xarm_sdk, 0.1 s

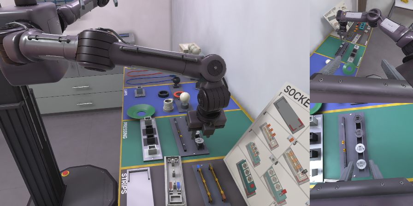R 614 -363 874, 1 43 -90, 100 -4 0, 42. L 319 -28 1271, 17 -75 -64, -97 -22 0, 110. Base. Camera 397 -962 1347, 10 87 -48, 99 -14 -5
right.set_servo_cartesian([614.1, -362.7, 874.2, -179.8, -25.5, 87.9])
right.set_gripper_position(323)
left.set_servo_cartesian([318.6, -27.5, 1271.3, -180.0, -50.1, -77.1])
left.set_gripper_position(850)
base.move(0.0, 0.0, 0.0)

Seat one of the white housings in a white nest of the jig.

right.set_servo_cartesian([612.4, -361.6, 874.6, -179.8, -25.5, 87.8])
left.set_servo_cartesian([318.8, -27.4, 1271.2, -180.1, -50.1, -77.0])
base.move(-0.1, 0.0, 0.0)
